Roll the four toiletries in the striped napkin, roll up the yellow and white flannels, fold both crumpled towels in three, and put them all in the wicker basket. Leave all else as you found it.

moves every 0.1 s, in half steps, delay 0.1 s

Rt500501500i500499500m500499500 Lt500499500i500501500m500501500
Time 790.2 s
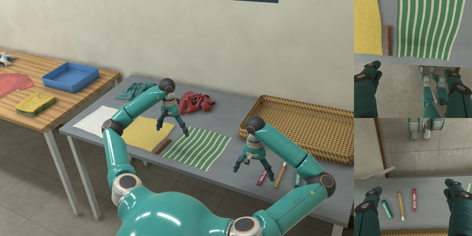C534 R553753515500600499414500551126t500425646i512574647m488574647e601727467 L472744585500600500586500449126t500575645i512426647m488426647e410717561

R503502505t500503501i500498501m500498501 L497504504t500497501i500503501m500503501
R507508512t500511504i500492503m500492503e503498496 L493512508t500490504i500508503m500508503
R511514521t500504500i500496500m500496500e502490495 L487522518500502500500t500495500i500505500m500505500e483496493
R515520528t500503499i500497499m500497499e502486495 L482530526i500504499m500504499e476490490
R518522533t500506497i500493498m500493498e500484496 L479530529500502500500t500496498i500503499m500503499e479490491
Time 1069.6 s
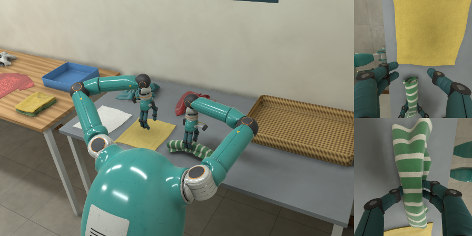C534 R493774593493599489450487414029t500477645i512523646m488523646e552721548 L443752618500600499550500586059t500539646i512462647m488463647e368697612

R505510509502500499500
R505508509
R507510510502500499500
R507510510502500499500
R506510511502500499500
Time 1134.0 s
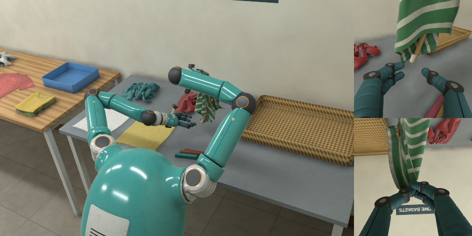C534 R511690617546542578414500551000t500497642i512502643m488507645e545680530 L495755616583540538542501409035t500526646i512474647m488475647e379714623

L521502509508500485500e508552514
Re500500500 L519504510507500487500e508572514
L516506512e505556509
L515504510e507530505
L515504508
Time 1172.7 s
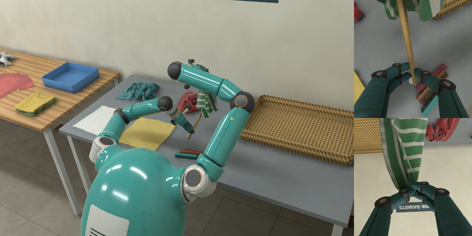C534 R511684617546542578414500551000t500498642i512502643m488507645e544678529 L493764609546586521542500409005t500511643i512488646m488488646e406746627

hold
hold
hold
hold
hold
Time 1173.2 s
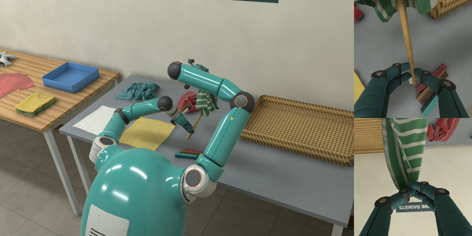C534 R511684617546542578414500551000t500498642i512502643m488507645e544678529 L493764609546586521542500409005t500511643i512488646m488488646e406746627

hold
hold
hold
hold
hold
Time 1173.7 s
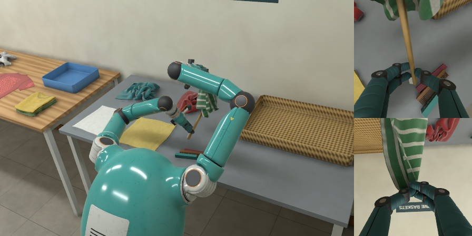C534 R511684617546542578414500551000t500498642i512502643m488507645e544678529 L493764609546586521542500409005t500511643i512488646m488488646e406746627

hold
hold
hold
hold
hold
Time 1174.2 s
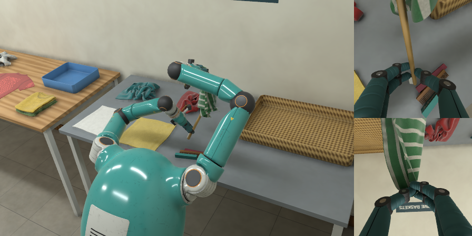C534 R511684617546542578414500551000t500498642i512502643m488507645e544678529 L493764609546586521542500409005t500511643i512488646m488488646e406746627

hold
hold
L495504503497500506500
L489506506494500515500
L482508510490500524500e502472504
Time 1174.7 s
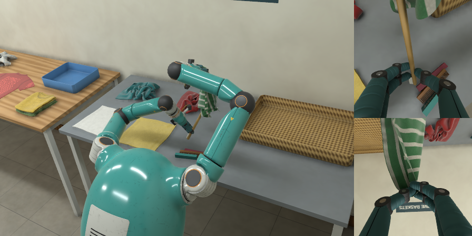C534 R511684617546542578414500551000t500498642i512502643m488507645e544678529 L492765610541589519542500409005t500511643i512488646m488488646e407745627

L475510513487500530500e500458504
L476512520485500531500e502456504
L480516527485500531500e505460502
L486516533485498531500e513460500
L490516535486498533500e521464498
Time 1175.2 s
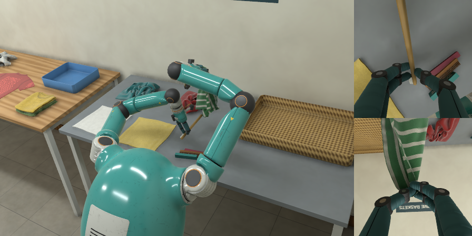C534 R511684617546542578414500551000t500498642i512502643m488507645e544678529 L486769615514599507542500409005t500511643i512488646m488488646e408735627

L493516533486500533500e529470495
L496518534485500531500e533472494
L498522533488500525500e530474493
L496526530492500518500e524478494
L498528517497500511500e514492497
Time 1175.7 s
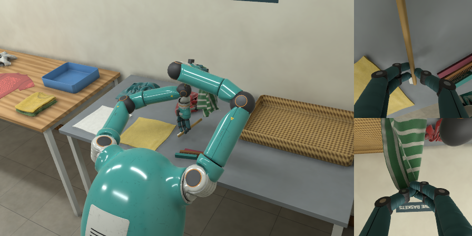C534 R511684617546542578414500551000t500498642i512502643m488507645e544678529 L484774624489599495542500409005t500511643i512488646m488488646e416727626

L500526509e506498499
L501514502500500500500
L500504500
hold
hold
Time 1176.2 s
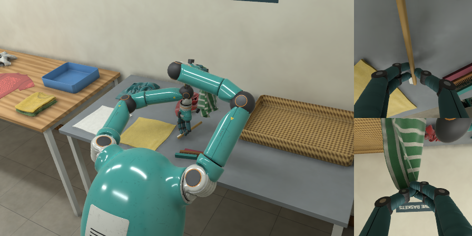C534 R511685617546542578414500551000t500498642i512502643m488507645e544678529 L484778625487599494542500409005t500511643i512488646m488488646e417727626

R500500500
L500502500
L500506500
L500508500
L501508502
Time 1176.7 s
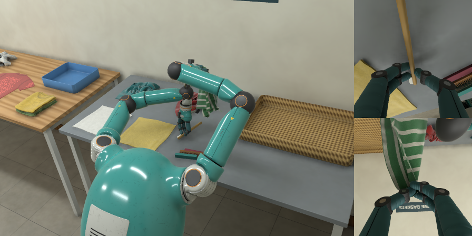C534 R511685617546542578414500551000t500498642i512502643m488507645e544678529 L484779625487599494542500409005t500511643i512488646m488488646e417728626

L501506502500502500500
L500506500
L500508500
L500508500
L500508500
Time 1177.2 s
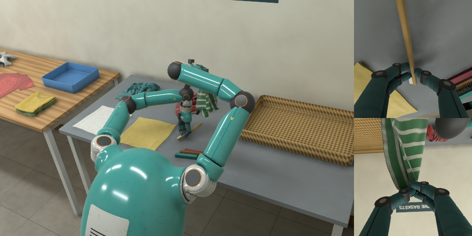C534 R511685617546542578414500551000t500498642i512502643m488507645e544678529 L484781625487599494542500409005t500511643i512488646m488488646e417729626

L500508500
hold
hold
hold
hold
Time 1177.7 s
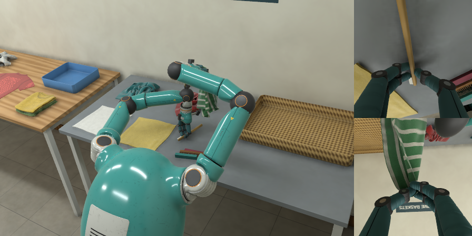C534 R511685617546542578414500551000t500498642i512502643m488507645e544678529 L484782625487599494542500409005t500510643i512488646m488489646e417729626

hold
hold
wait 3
Lt500493498i500508497m500506498
Lt500488495i500512495m500511496
Li500511495m500510496
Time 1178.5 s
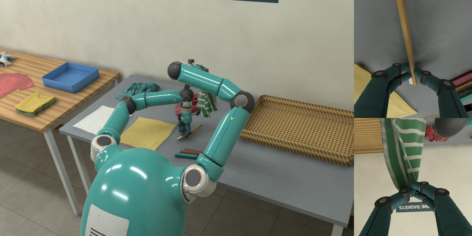C534 R511685617546542578414500551000t500498642i512502643m488507645e544678529 L484782625487599494542500409005t500510643i512488646m488488646e417729626

Lt500491496i500510496m500509497
Lt500495498i500506498m500506498
Lt500499499i500502499m500502499
Lt500501500i500499500m500499500
Lt500502500i500498500m500498500
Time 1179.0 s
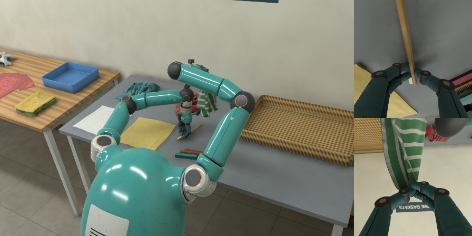C534 R511685617546542578414500551000t500498642i512502643m488507645e544678529 L484782625487599494542500409006t500510643i512487646m488488646e417729626

Lt500503500i500497500m500496500
Lt500503500m500496500
Lt500503500
Lt500504501i500498500m500497500
Lt500507501i500495500m500495500
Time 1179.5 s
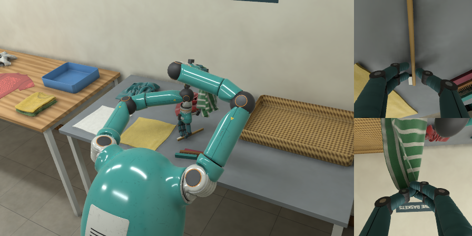C534 R511685617546542578414500551000t500498642i512502643m488507645e544678529 L484782625487599494542500409013t500514644i512484646m488484646e417729626

hold
Lt500505501
Lm500498501
Lt500504501i500496500m500496501
Li500497500
L500498500t500503500
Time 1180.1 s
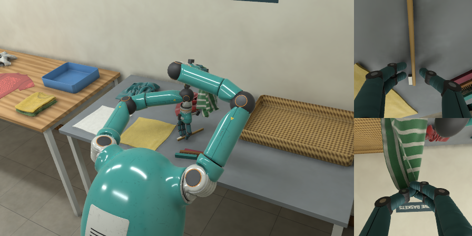C534 R511685617546542578414500551000t500498642i512502643m488507645e544678529 L484782625487599494542500409029t500523645i512477646m488478647e417729626

hold
L500496500t500504500i500497500m500497500
L496482497t500503500
L494462494t500504500i500496500m500496500
L492444489501500497500i500497500e486456499
